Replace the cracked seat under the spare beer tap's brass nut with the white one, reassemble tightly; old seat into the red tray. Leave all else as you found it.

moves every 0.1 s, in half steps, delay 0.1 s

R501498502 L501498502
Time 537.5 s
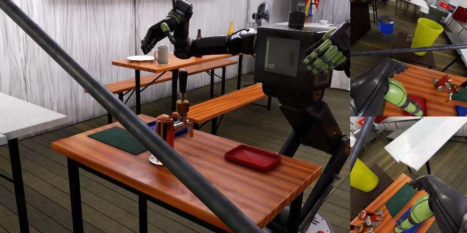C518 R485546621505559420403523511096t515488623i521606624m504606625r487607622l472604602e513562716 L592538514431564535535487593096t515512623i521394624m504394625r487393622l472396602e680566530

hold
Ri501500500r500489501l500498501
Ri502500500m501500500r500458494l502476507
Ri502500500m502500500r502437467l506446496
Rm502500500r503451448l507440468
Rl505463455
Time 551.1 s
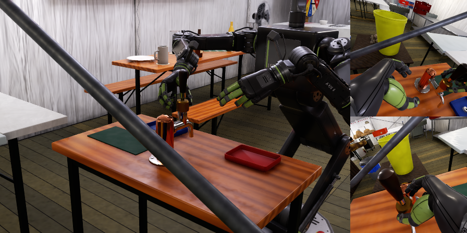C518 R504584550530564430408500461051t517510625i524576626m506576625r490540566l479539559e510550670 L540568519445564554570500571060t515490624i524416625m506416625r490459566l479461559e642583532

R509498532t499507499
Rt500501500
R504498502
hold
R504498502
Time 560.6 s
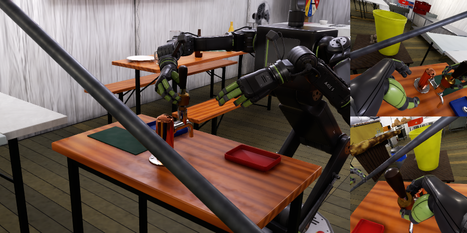C518 R506578549557564449433500426034t515522624i524571626m506571625r490543556l478542551e510552668 L539568519446564554571500571060t515490624i524416625m506416625r490459566l479461559e642582532

R502458503
R502466503
R502480503
hold
hold
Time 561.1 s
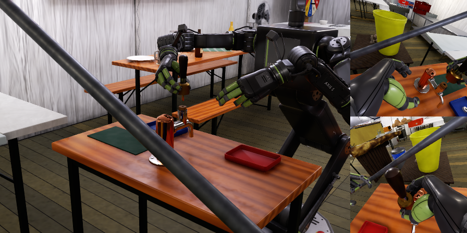C518 R507571549557564449433500426034t515522624i524571626m506571625r490543556l478542551e511548667 L539568519446564554571500571060t515490624i524416625m506416625r490459566l479461559e642582532

R489490518e497494506
R474480536e493492525 L500498504499500498500
R459468556 L493498511495502496500
R447464572 L482500520491502492500
R440458581 L470502531482504485500
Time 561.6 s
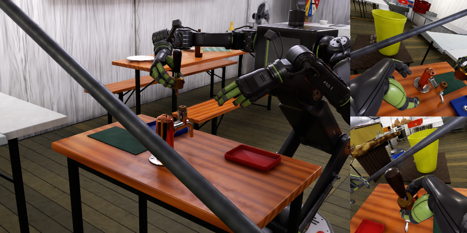C518 R500567557556564448433500426034t515522624i524571626m506571625r490543556l478542551e509546673 L538568520447566553571500570060t515490624i524416625m506416625r490459566l479461559e642582532

R440458581 L460504539477506481500
R442458580 L456504544475506477500
R445460576 L455504542474506478500
R456466560 L455504542474506478500
R471474542 L456506544474506478500
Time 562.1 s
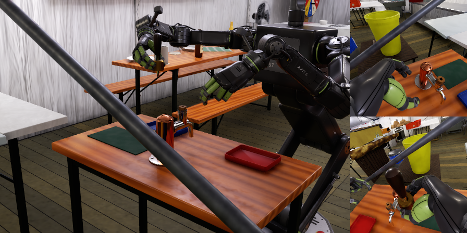C518 R484556578557564448433500426034t515522624i524571626m506571625r490543556l478542551e507545686 L528571530464585539575502566060t515490624i524416625m506416625r490459566l479461559e629575533

R487486521 L456508544474506478500
L458508543475506477500
L456506544475506477500
R504496500 L455506542474506478500
L456508544475506480500
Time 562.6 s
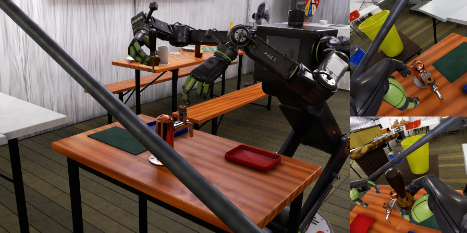C518 R481554581557564448433500426034t515522624i524571626m506571625r490543556l478542551e507544689 L517574540483596520578501562060t515490624i524416625m506415625r490459566l479461559e612566539

L460508542477504481500
L468506532481504483500
L480502521487504489500
L493500511493502495500
hold
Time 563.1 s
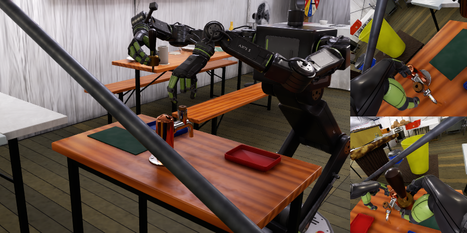C518 R481554582557564448433500426034t515522624i524571626m506571625r490543556l478542551e507544689 L507576549500600501581499559060t515490624i524416625m506415625r490459566l479461559e598559548

hold
hold
hold
hold
R504496500
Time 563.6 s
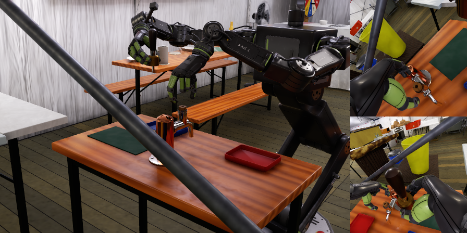C518 R481554581557564448433500426034t515522624i524571626m506571625r490543556l478542551e507544689 L507576549500600500581500559060t515490624i524416625m506415625r490459566l479461559e597558549

L504498500
hold
L503498498
R504496500
hold
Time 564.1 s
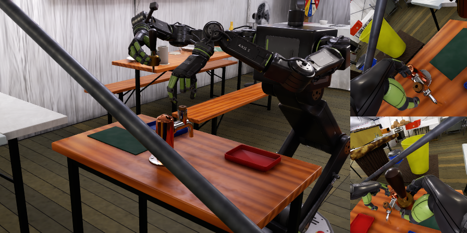C518 R481554581557564448433500426034t515522624i524571626m506571625r490543556l478542551e507544689 L507576549500600500581500559060t515490624i524416625m506415625r490459566l479461559e597558549

L504506502t500487500i500512500m500512500
L502518503
L502528503t500488500i500512500m500512500
L500530504t500490500i500512500m500512500
L502524503t500490500i500512500m500512500
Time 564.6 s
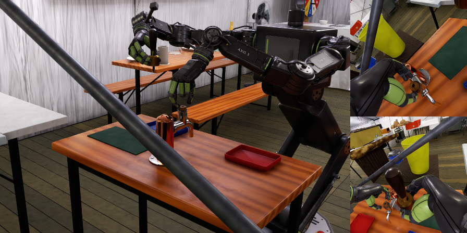C518 R481554581557564448433500426034t515522624i524571626m506571625r490543556l478542551e507544689 L507581549500600500581500559033t515477625i524429625m506429625r490459566l479461559e598561549

Lt500491500i500506500m500505500
Lt500499500i500504500
Lt500497499i499502499m500503499r500500499
Lt501493497i499505498m500506497r500500497l500500497
Lt501495498i499503499m500504498
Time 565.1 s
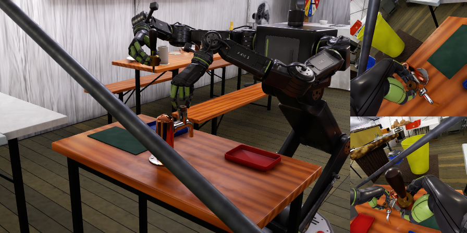C518 R481554581557564448433500426034t515522624i524571626m506571625r490543556l478542551e507544689 L507583550500600500581500559020t515471625i524437626m506435626r490459566l479461559e598563549

Lr500500497
Lr500500497l501499498
Lt500496499r500500497l501499498
Lm500504499r500500497l500499498
hold
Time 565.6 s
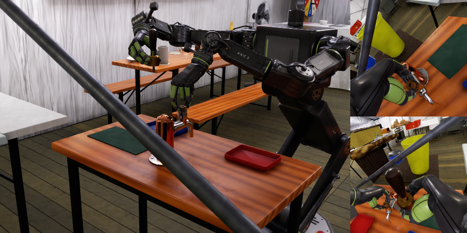C518 R481554581557564448433500426034t515522624i524571626m506571625r490543556l478542551e507544689 L507583550500600500581500559019t515471624i523437626m506435625r490459561l479460555e598563549

hold
L503484501i500503499r499499499l500500499
L505470501
L520462495500498500500
L540468489e523488475
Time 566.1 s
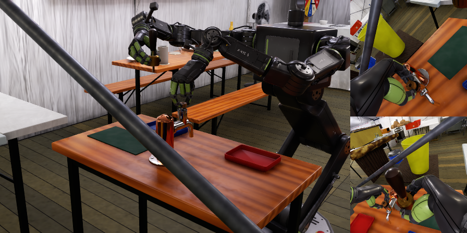C518 R481554581557564448433500426034t515522624i524571626m506571625r490543556l478542551e507544689 L507580550500600500581500559019t515471624i524438625m506437625r490459559l478459553e597561549

Rt503521495i499490497m499489497e501494497 L567484480500496500500
L588504472500494500500
L596520470500494500500
L595534473500494500500t501494499r500499499
L590544476500494500500t501493498i499503499m500504498l501499499
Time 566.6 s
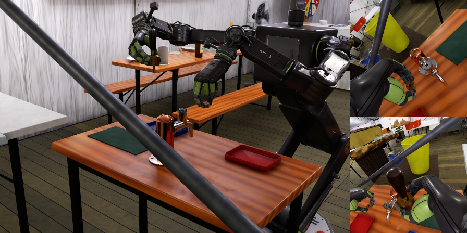C518 R482554581557564449433500426034t515522624i524571625m506571626r490543556l478542551e507543689 L527580543500600500578500562019t515471624i524438625m506437625r490459559l478459553e611564539

L584554477502494499500r500499498l500499498
L579560477502496499500t501492499i499504499r500499498
L578562478500496500500
L578562478499496498500
L576564479499496498500
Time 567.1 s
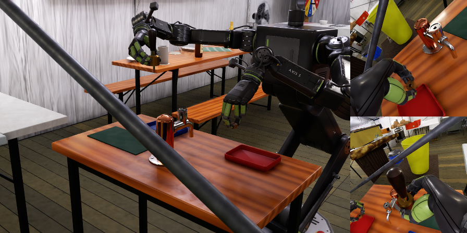C518 R481554581557564448433500426034t515522624i524571625m506571626r490543556l478542551e507543689 L549596537499600500575500566019t516471625i523438625m506437625r490457556l478458551e634576532

L565562481500496500500
L552560486
L532556491502498499500
L516550495
L506542499e511510503
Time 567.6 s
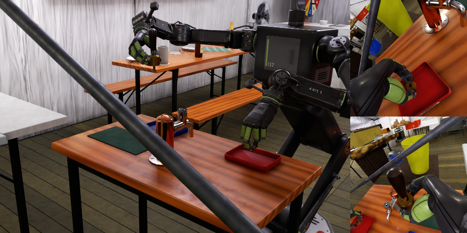C518 R482554581557564448433500426034t515522624i524571625m506571626r490543556l478542551e507543689 L562613532500600501573500568019t516471625i523438625m506437625r490457556l478458551e653582531

L503536501e505506501
L502520503
hold
Lt499492498i500504499m500504499
hold
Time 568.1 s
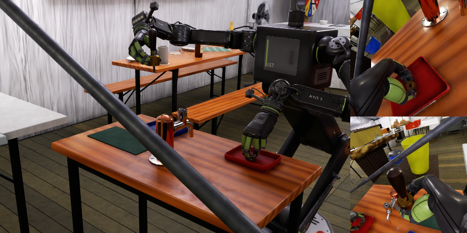C518 R482554581557564449433500426034t515522624i524571625m506571626r490543556l478542551e507544689 L562619532500600501573499568019t516471625i523438625m506437625r490457556l478458551e655583532

hold
hold
L500496500498500501500
hold
hold
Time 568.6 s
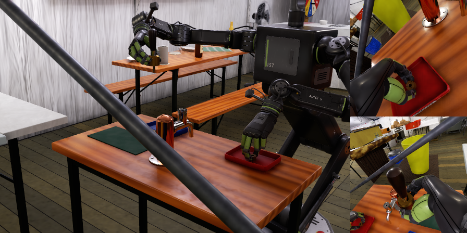C518 R482554581557564449433500426034t515522624i524571625m506571626r490543556l478542551e507544689 L562619532500600500573500568018t515471625i524438625m507437625r490457556l478458551e655583532

L501498502
Lt501492498
Rt501521495
Lt501496499i500502499m500502499
Lt499500500i500501500m500501500
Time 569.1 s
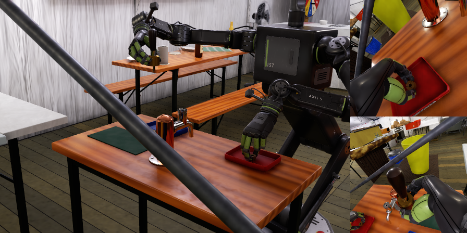C518 R481554581557564449433500426034t515522624i524571625m506571626r490543556l478542551e507544689 L562619532500600500573500568018t515471624i524438625m507437625r490457556l478458551e655584532

Lt500502500i500498500m500498500
Lt500504500i500496500m500495500
Lt500510500i500488500m500489500r500501502l500500501
Lt500518500i500479500m500481500r500502504l500500503
Lr500501503l501502505
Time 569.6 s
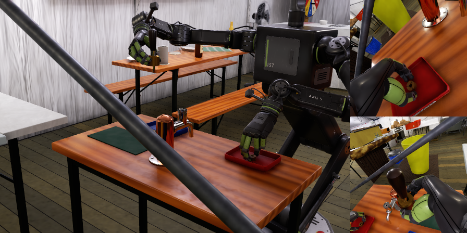C518 R481554581557564448433500426034t514522624i524570625m506571626r490543556l478542551e507544689 L562619532500600500573500568035t515479625i524429625m507428626r490458558l478458552e655584532

Lr500503504l501501503
Lt500503500r500501505l501502504
Li499500500
Lr500499503l501501503
hold
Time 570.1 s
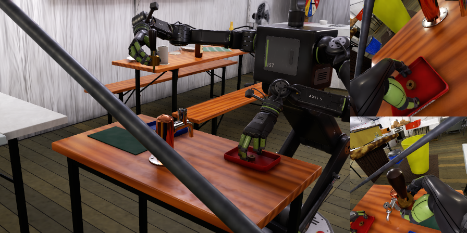C518 R481554581557564448433500426034t514522624i524570625m506571626r490543556l478542551e507544689 L562619532500600500573500568061t515491625i524416625m507415625r490460564l479461558e655584532

L501486502r500500501l500500501
L501468502r500500501
L494454513
L485450534500502500500
L471458558500506500500
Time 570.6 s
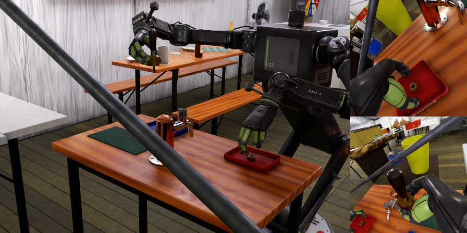C518 R482554581557564449433500426034t514522624i524570625m506571626r490543556l478542551e507544689 L561612534500600500573500568061t515491625i523416625m507415625r490460566l478461560e653582531

L460478579500508500500
Rt503521495m500489496 L451494591500508500500
L447500593500508500500
L444498590500508500500e413510529
L440498583500508500500e413504534
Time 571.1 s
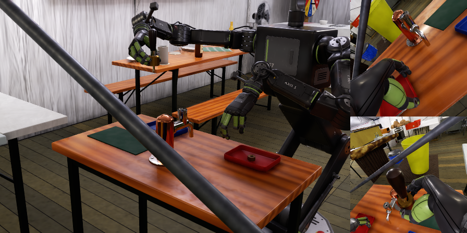C518 R481554581557564449433500426034t515522624i524570625m506571625r490543556l478542551e507544689 L549609556500600500578500562061t515491625i523416625m507415625r490460566l479461560e635585535

R503496501 L436498581500508500500e415502540
L430498580501508502500e416500546
L427498574501508502500
L424498569500508500500
L422498566500510500500
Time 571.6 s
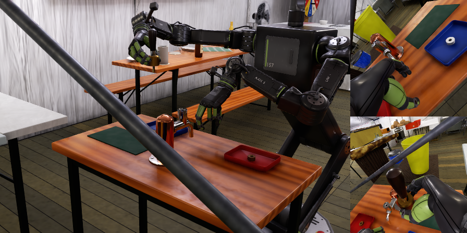C518 R481554581557564448433500426034t515522624i524570625m506571625r490543556l478542551e507544689 L530609578500600500582500557061t515491625i523416625m507415625r490460566l479461560e612585547

L419496560501510502500
L415496554501508502500
L411496549501508502500e434456554
L408498544501508502500e436434549
L408496537499508503500e439426554
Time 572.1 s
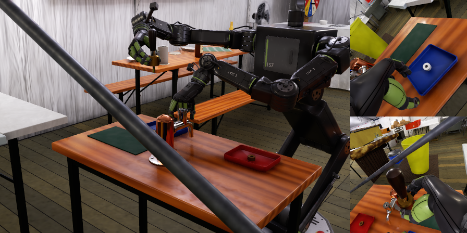C518 R481554581557564448433500426034t515522624i524570625m506571625r490543556l478542551e507544689 L506608593501600500587499549061t515491625i523416625m507415625r490460566l479461560e593579563

L422498529499508503500e450436554
L447506519e466454545
L473508509e485474525
L492502502
hold
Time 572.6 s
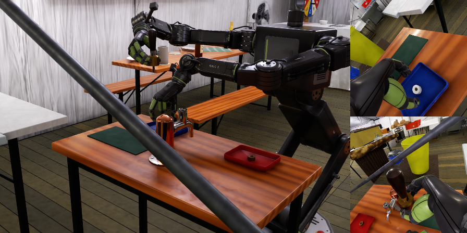C518 R481554581557564448433500426034t515522624i524570625m506571625r490543556l478542551e507544689 L490610600501600499589500546061t515491625i523416625m507415625r490460566l479461560e582565575

hold
hold
hold
hold
L503498498
